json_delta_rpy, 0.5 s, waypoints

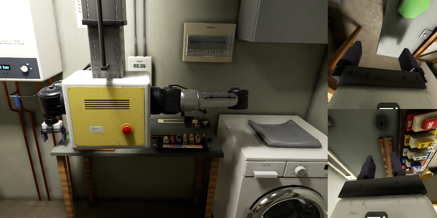R 430 -390 92, -1 0 -100, -100 4 1, 41. L 326 395 55, 0 0 -100, 0 -100 0, 94. Base. Camera -829 -147 698, 93 -7 -37, -6 -100 2

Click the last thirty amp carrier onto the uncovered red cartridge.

{"right": {"position": {"x": 130.0, "y": -93.1, "z": -15.7}, "rotation": {"roll": -0.5, "pitch": -0.3, "yaw": 0.5}}, "left": {"position": {"x": 0.2, "y": -0.1, "z": -0.1}}}
